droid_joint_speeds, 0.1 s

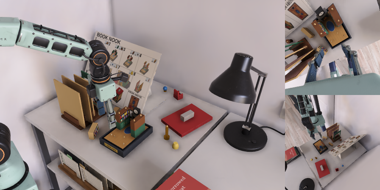R joints 16 2 5 117 7 59 -10, 411 -43 141, 7 9 -99, -7 -99 -10, 73. Torso joints 184. Base. Camera 25 -810 817, 48 67 -57, 80 -60 -3

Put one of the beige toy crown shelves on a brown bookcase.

[-0.07, -0.18, 0.05, 0.42, 0.12, -0.37, -1.21, 0.47, 0.000, 0.000, 0.000, 0.00]
